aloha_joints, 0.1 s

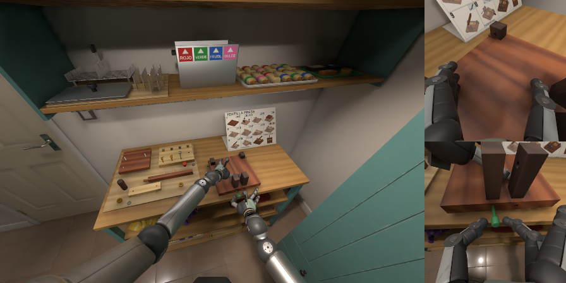R joints -14 16 -25 103 15 -28 93, 527 -154 44, 83 10 -54, 20 -97 12, 26, tips 0 -23 145, 23 102 129, 0 21 147, -23 102 129. L joints 28 -6 -33 54 -9 -23 93, 706 -108 63, 68 -47 -56, -63 -77 -11, 126, tips 0 76 145, 23 -74 146, 0 -74 147, -23 -76 146. Torso joints 922. Base. Head 0 41. Camera 132 1 798, 75 0 -66, 0 -100 0
[0.483, -0.103, -0.577, 0.938, -0.153, -0.409, 1.620, 1.00, 0.000, 0.076, 0.145, 0.023, -0.074, 0.146, 0.000, -0.074, 0.147, -0.023, -0.076, 0.146, -0.252, 0.278, -0.437, 1.789, 0.263, -0.496, 1.625, 0.20, 0.000, -0.023, 0.145, 0.023, 0.102, 0.129, 0.000, 0.021, 0.147, -0.023, 0.102, 0.129, 0.922, 0.000, 0.000, 0.000, -0.001, 0.717]

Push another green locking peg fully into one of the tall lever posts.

[0.493, -0.117, -0.595, 0.876, -0.121, -0.385, 1.601, 1.00, 0.000, 0.073, 0.145, 0.023, -0.074, 0.146, 0.000, -0.074, 0.147, -0.023, -0.070, 0.148, -0.247, 0.278, -0.434, 1.786, 0.256, -0.500, 1.630, 0.21, 0.000, -0.023, 0.145, 0.023, 0.103, 0.130, 0.000, 0.021, 0.147, -0.023, 0.102, 0.129, 0.921, 0.000, 0.000, 0.000, -0.001, 0.717]
